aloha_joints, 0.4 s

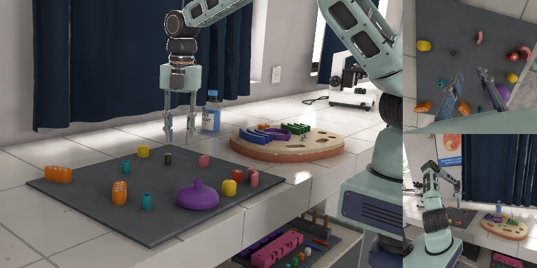R joints -51 39 -46 89 29 65 59, 534 182 115, 0 -1 -100, -87 -50 1, 40. Torso joints 437. Base. Camera -204 952 400, 63 -73 -25, -75 -66 5
[-0.888, 0.686, -0.801, 1.545, 0.515, 1.139, 1.025, 0.29, 0.437, 0.000, 0.000, 0.000]

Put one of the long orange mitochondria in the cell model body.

[-0.990, 0.764, -0.728, 1.386, 0.514, 1.189, 1.091, 0.29, 0.437, 0.000, 0.000, 0.000]
